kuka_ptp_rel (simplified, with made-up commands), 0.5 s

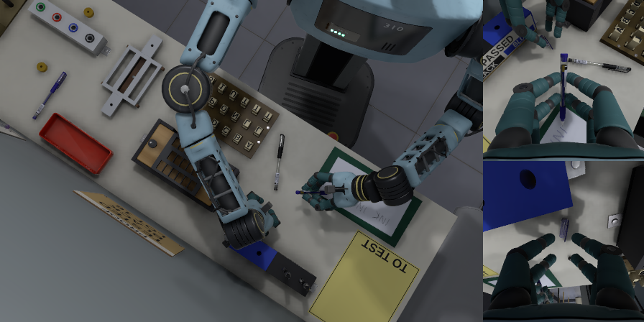R joints 77 17 -96 62 97 -80 162, 510 -73 44, -21 12 -97, -48 -88 0, 23, tips 18 -20 131, 19 20 131, -19 20 131, -19 -20 131. L joints 4 20 -24 118 46 -76 55, 424 33 67, 25 -64 -73, -93 -37 0, 3, tips 19 9 131, 19 -10 131, -19 -10 130, -19 9 130. Torso joints 711. Base. Camera 525 -109 1186, -11 -4 -99, -32 95 -1

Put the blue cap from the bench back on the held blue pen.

L: PTP_REL {A1 -1.75, A2 0.17, A3 -0.62, A4 2.02, A5 -1.27, A6 0.29, A7 0.94}
L: GRIP(0.0)
